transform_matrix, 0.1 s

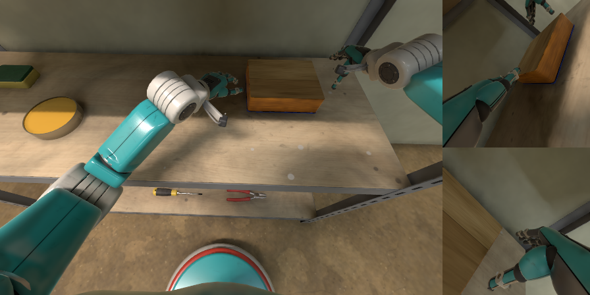R 557 -254 87, 33 10 -94, 94 -6 32, 63, tips 10 -8 81, 14 69 82, 3 70 83, -8 70 80, -19 69 68. L 484 9 64, 33 -19 -93, -80 46 -38, 11, tips 45 -58 57, 20 -77 77, 4 -82 82, -13 -77 78, -28 -65 67. Head 2 60. Camera 181 1 363, 50 2 -87, 4 -100 0
right matrix: 0.023 0.944 0.329 0.557 0.993 -0.060 0.103 -0.254 0.117 0.324 -0.939 0.087; gripper: 0.063; thumb: 0.010 -0.008 0.081; index: 0.014 0.069 0.082; middle: 0.003 0.070 0.083; ring: -0.008 0.070 0.080; little: -0.019 0.069 0.068
left matrix: -0.500 -0.801 0.330 0.484 -0.866 0.464 -0.187 0.009 -0.004 -0.379 -0.926 0.064; gripper: 0.011; thumb: 0.045 -0.058 0.057; index: 0.020 -0.077 0.077; middle: 0.004 -0.082 0.082; ring: -0.013 -0.077 0.078; little: -0.028 -0.065 0.067
head: 0.035 1.046

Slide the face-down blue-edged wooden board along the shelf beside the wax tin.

right matrix: 0.024 0.944 0.328 0.557 0.993 -0.061 0.104 -0.253 0.118 0.323 -0.939 0.063
left matrix: -0.500 -0.801 0.330 0.484 -0.866 0.464 -0.186 0.005 -0.004 -0.378 -0.926 0.055; thumb: 0.045 -0.057 0.057; index: 0.020 -0.076 0.077; little: -0.029 -0.065 0.067
